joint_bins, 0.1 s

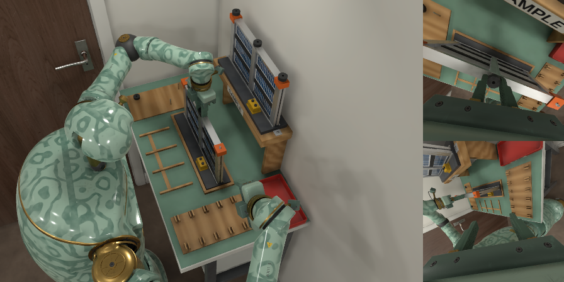R joints 109 59 -73 113 -76 87 -150, 433 -140 326, -3 70 -71, 4 -71 -70, 69. L joints 111 60 -86 113 -123 124 24, 454 284 213, 0 0 -100, 22 -97 0, 26. Torso joints 262. Base. Camera 176 -625 1259, 20 58 -79, 95 -32 1

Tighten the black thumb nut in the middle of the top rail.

128 128 128 128 128 128 128 160 132 127 124 129 130 125 92 1 128 128 128 128
